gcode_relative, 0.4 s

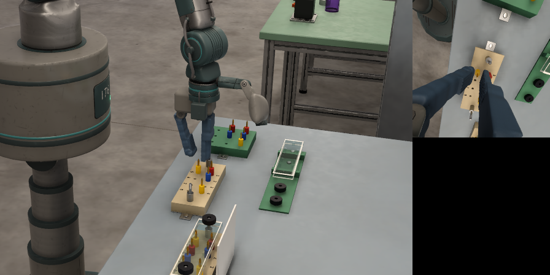R 457 -281 71, 1 -1 -100, 99 -14 1, 16. Camera 601 -1638 752, -9 90 -43, 99 11 3

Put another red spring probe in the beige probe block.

G91 G1 X18.6 Y71.0 Z14.7
